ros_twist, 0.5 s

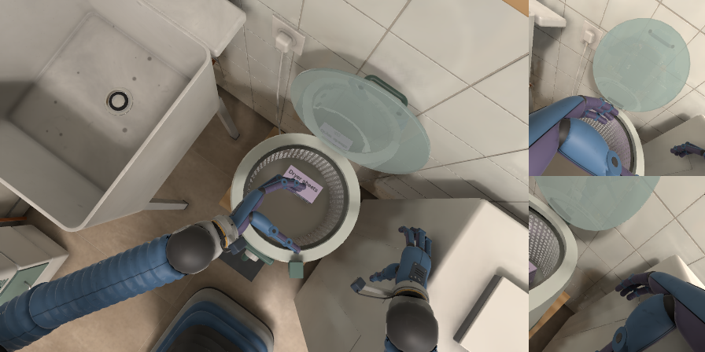R 794 -123 732, 0 0 -100, 100 0 0, 116, tips 15 -27 139, 23 111 142, 6 111 142, -11 111 137. L 736 123 830, 36 -85 -39, -82 -48 31, 116, tips 15 27 139, 23 -111 142, 6 -111 142, -11 -112 137. Camera 725 199 1523, 6 5 -100, 59 -81 0

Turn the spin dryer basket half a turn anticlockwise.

right_twist: {linear: {x: 0.000, y: 0.000, z: 0.000}, angular: {x: 0.00, y: 0.00, z: 0.00}}
right_gripper: {position: 0.116}
right_thumb: {thumb_x: 0.000, thumb_y: 0.000, thumb_z: 0.000}
right_index: {index_x: 0.000, index_y: 0.000, index_z: 0.000}
right_middle: {middle_x: 0.000, middle_y: 0.000, middle_z: 0.000}
right_ring: {ring_x: 0.000, ring_y: 0.000, ring_z: 0.000}
left_twist: {linear: {x: -0.066, y: -0.190, z: -0.079}, angular: {x: -0.02, y: 0.52, z: -0.59}}
left_gripper: {position: 0.116}
left_thumb: {thumb_x: 0.000, thumb_y: 0.000, thumb_z: 0.000}
left_index: {index_x: 0.000, index_y: 0.000, index_z: 0.000}
left_middle: {middle_x: 0.000, middle_y: 0.000, middle_z: 0.000}
left_ring: {ring_x: 0.000, ring_y: 0.000, ring_z: 0.000}
